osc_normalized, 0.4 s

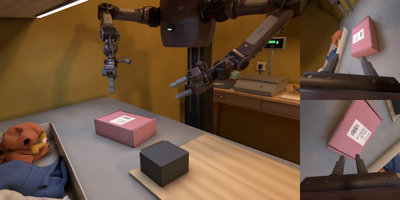R 534 -82 197, 23 25 -94, 63 70 34, 29. L 421 224 220, 66 -64 -39, -57 -8 -82, 60. Base. Camera 1088 759 442, -66 -69 -29, -71 70 -4

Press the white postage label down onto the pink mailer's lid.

[0.018, -0.279, 0.095, 0.001, -0.007, -0.001, -0.09, -0.002, -0.004, 0.003, 0.000, 0.000, 0.000, -0.09, 0.000, 0.000, 0.000]
